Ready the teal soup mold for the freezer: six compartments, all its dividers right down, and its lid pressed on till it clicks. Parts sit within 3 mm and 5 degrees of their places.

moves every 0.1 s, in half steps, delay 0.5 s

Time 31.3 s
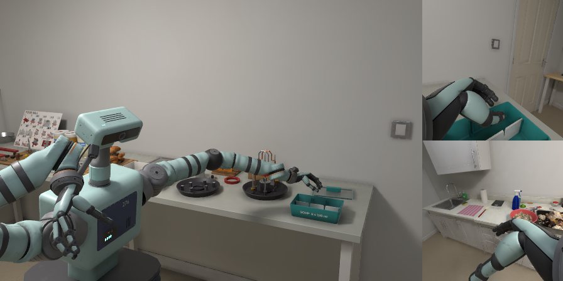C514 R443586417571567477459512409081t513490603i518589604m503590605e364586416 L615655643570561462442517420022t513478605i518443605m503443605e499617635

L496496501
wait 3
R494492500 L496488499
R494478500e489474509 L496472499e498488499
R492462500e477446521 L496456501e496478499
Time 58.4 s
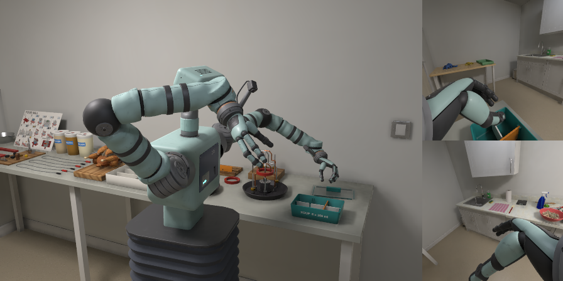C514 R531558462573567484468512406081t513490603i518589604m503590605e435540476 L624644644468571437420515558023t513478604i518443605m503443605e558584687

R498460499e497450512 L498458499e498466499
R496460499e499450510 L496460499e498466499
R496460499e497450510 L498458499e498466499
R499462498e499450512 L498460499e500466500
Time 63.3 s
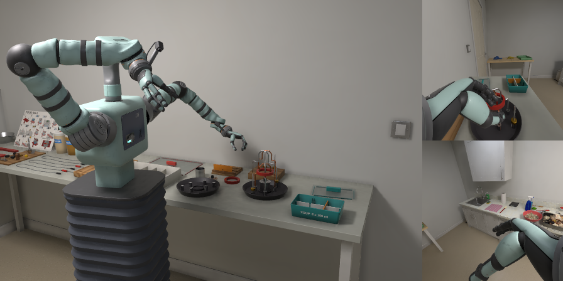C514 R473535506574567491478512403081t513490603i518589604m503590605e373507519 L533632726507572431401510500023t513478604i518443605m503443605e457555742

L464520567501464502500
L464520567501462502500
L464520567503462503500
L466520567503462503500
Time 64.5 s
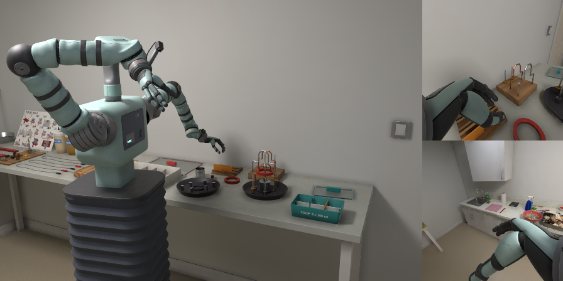C514 R473535505574567491478512403081t513490603i518589604m503590605e373507519 L511648774551576460433506426023t513478604i518443605m503443605e450556745

hold
hold
hold
hold
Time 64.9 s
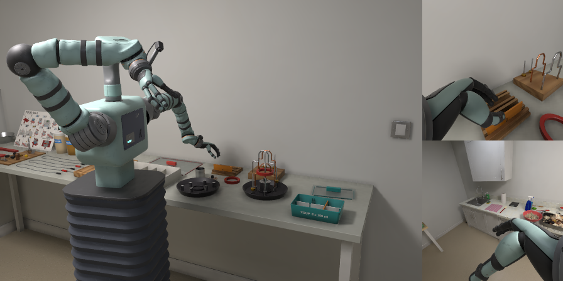C514 R473535506574567491478512403081t513490603i518589604m503590605e373507519 L505660786554577465441505420023t513478604i518443605m503443605e451569745

hold
hold
hold
L503496497
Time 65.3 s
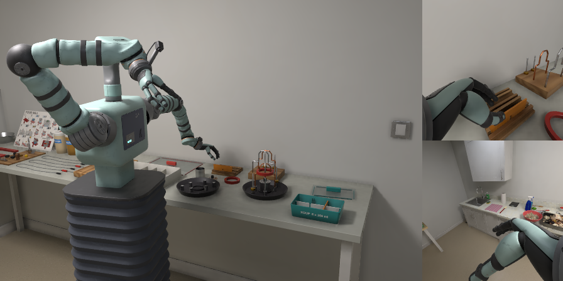C514 R473535505574567491478512403081t513490603i518589604m503590605e373507519 L505662788554577466441506420023t513478604i518443605m503443605e451573745

hold
hold
hold
L514514496
L525532493
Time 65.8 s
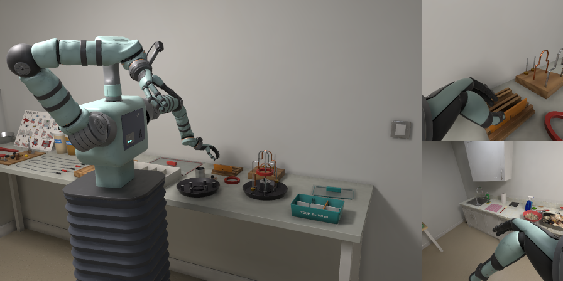C514 R473535506574567491478512403081t513490603i518589604m503590605e373507519 L505662788554577466441506420023t513478604i518443605m503443605e451573745

L527542491498500499500
L524544490
L515540492
L508532494
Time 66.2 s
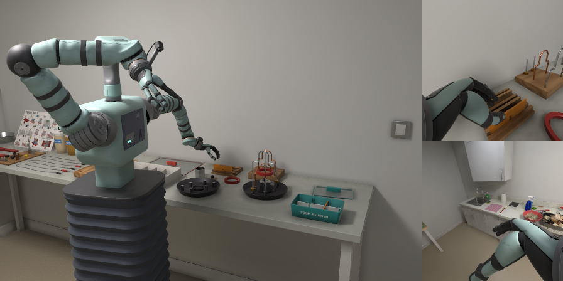C514 R473535506574567491478512403081t513490603i518589604m503590605e373507519 L506662788554577466441506420023t513478604i518443605m503443605e452573745

L504516495
hold
hold
hold
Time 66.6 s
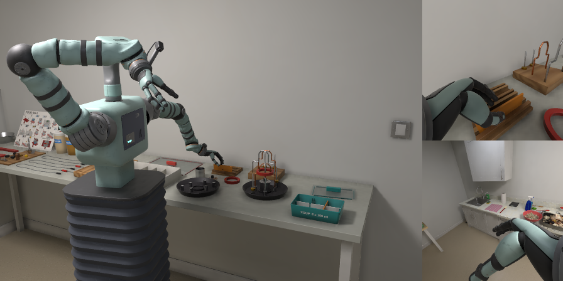C514 R473535506574567491478512403081t513490603i518589604m503590605e373507519 L511673786554576465441505420023t513478604i518443605m503443605e454586742

hold
Lt500494501i501504501m500504501
Lt501488498i501508498m500508497
Lt501487498i500508498m500508497
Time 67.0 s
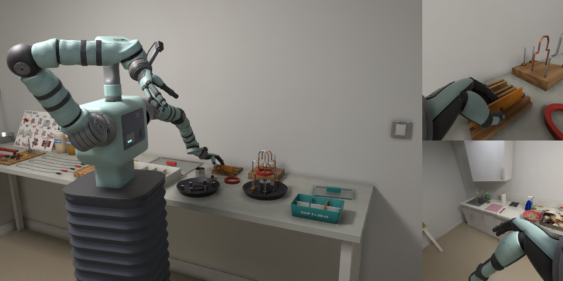C514 R473535505574567491478512403081t513490603i518589604m503590605e373507519 L512676786554576465441505420023t513478604i518443605m503443605e454589741

Lt502486496i499508497m500508496
Lt502488496i499508497m500508496
Lt502487495i499508497m500507496
Lt502486494m501507496
Lt501486494i500507497
hold
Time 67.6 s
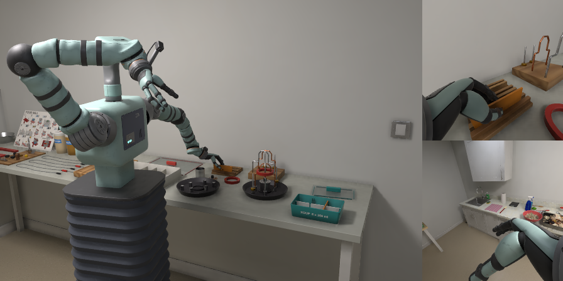C514 R473535506574567491478512403081t513490603i518589604m503590605e373507519 L512676786554576465441505420004t514467603i518450604m503451603e454589741

L499496498
hold
hold
L501476498
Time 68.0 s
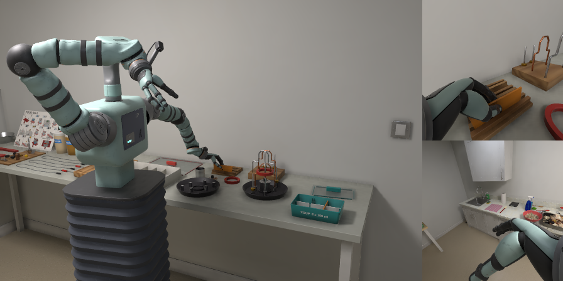C514 R473535506574567491478512403081t513490603i518589604m503590605e373507519 L512676786554576465441505420000t515464603i518452603m503454601e454589741

L501454498
L499434498
L499418498
L499404498
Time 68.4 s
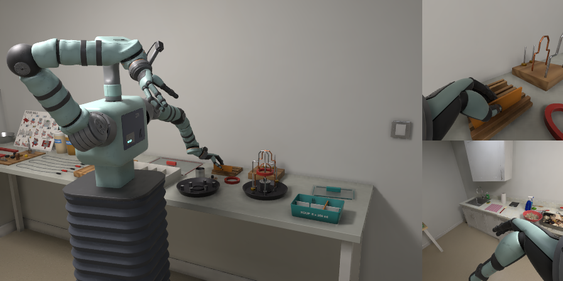C514 R473535506574567491478512403081t513490603i518589604m503590605e373507519 L512676786554576465441505420000t515464603i519452603m504454601e454589741

L499398498
L499398498
L499400498
L499408498
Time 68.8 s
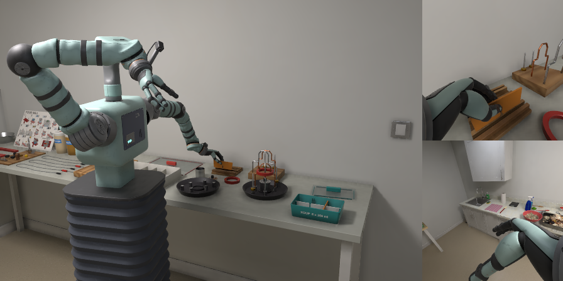C514 R473535506574567491478512403081t513490603i518589604m503590605e373507519 L512668786554577465441505419000t515464603i519452603m504454601e454579743

L499420498
L501440498
L501460498
L501478498
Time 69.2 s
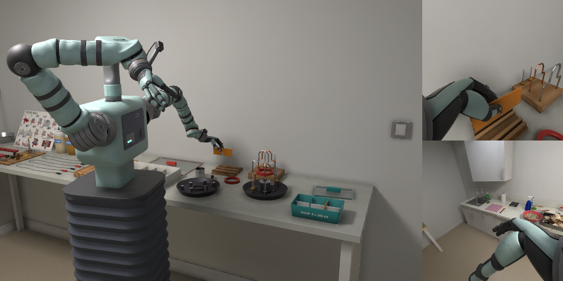C514 R473535505574567491478512403081t513490603i518589604m503590605e373507519 L512647786554577466441505419000t515464603i519452603m504454601e450559745

hold
hold
hold
hold
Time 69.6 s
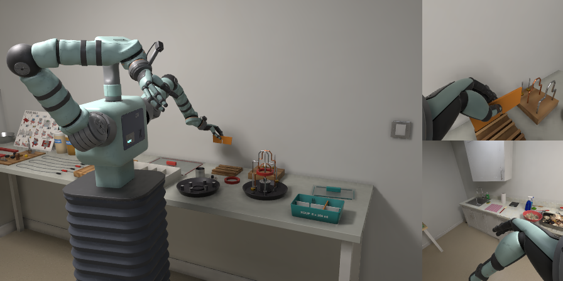C514 R473535505574567491478512403081t513490603i518589604m503590605e373507519 L512631786554577465441505419000t515464603i519452603m504454601e446546743

L499496498 B504499500
B512498499
B521496497
B528494496
L513498491501500502500 B536493496
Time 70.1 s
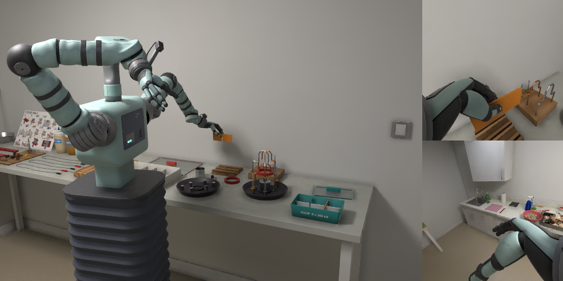C514 R473535506574567491478512403081t513490603i518589604m503590605e373507519 L512628786554576465441505420000t515464603i519452603m504454601e445544743

B543492495
B549491494
B554489493
B559488493
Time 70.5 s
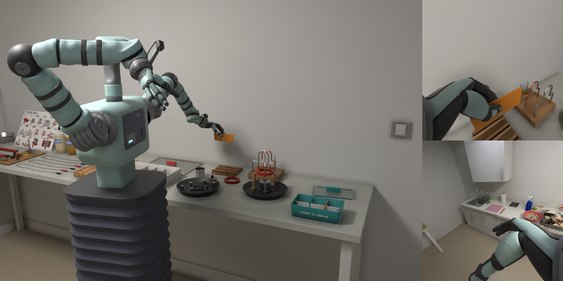C514 R475534504574566491477512403081t513490603i518589604m503590605e378507517 L515628784555576465441505420000t515464603i519452603m504454601e450544741

B563488492
B566487492
B568486492
B568486492
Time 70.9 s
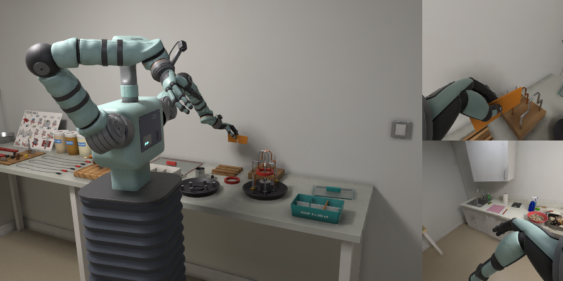C514 R494535492574567490476512404081t513490603i518589604m503590605e398507507 L539628772553577464439505421000t515464603i519452603m504454601e475544729

B568487491
B566487491
B564487492
L496496501 B561488493
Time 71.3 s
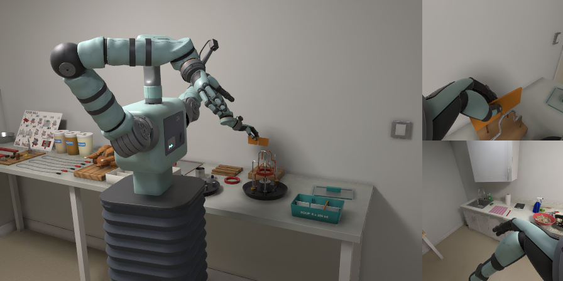C514 R517535478574567488473512404081t513490603i518589604m503590605e421507494 L568628756552577463437505422000t515464603i519452603m504454601e504544714

B556489493
B551490494
B546491495
B539493495
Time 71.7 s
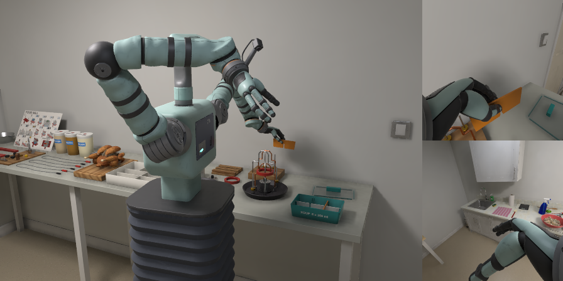C514 R541535461573567486471512405081t513490603i518589604m503590605e445507481 L600629738551577461435505424000t515464603i519452603m504454601e533544698

B531494496
B523495497
B515497498
hold
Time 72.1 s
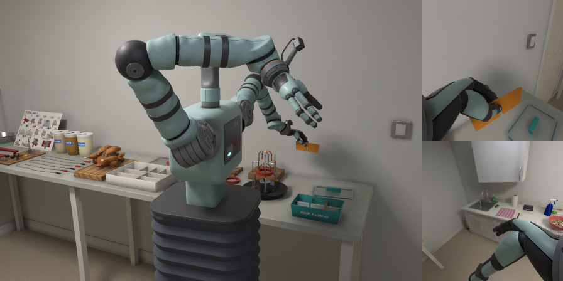C514 R559535449573567485469512406081t513490603i518589604m503590605e459507472 L622629725550577461434505425000t515464603i519452603m504454601e551544688

hold
hold
hold
hold
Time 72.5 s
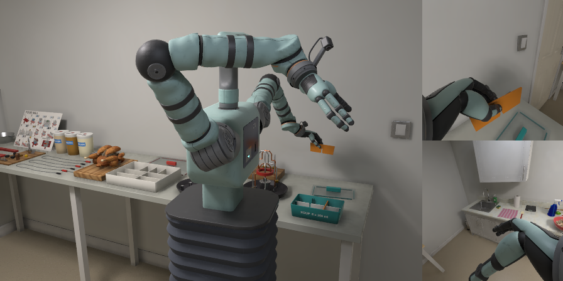C514 R570535440573567484468512406081t513490603i518589604m503590605e471507465 L638629715550577460433505426000t515464603i519452603m504454601e566544680

hold
L501496484500506500500
L493496473500514500500
L483496466500522500500
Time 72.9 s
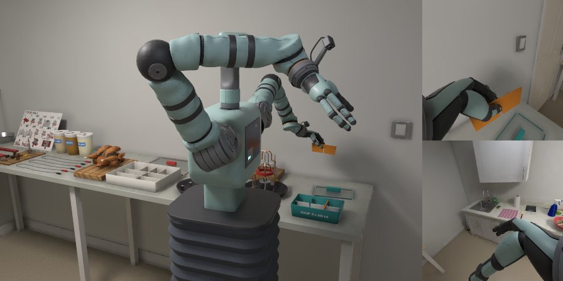C514 R569535441573567484468512406081t513490603i518589604m503590605e472507465 L637628715550577460433505426000t515464603i519452603m504454601e567544680

L479496458501530498500
L479496450499534498500
L478498446498534499500
L481498444500534500500
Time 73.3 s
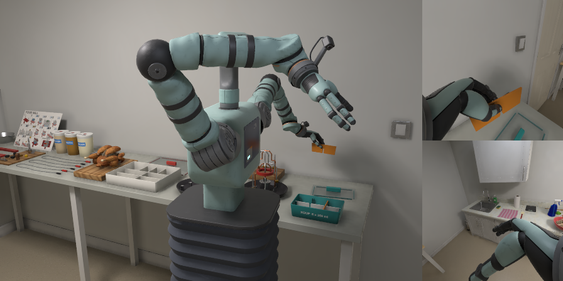C514 R570535440573567484468512406081t513490603i518589604m503590605e472507465 L637628713549577458430505428000t515464603i519452603m504454601e566543679

L481496444501536498500
L481496444499536498500
L481496444498536499500
L479494444500536500500
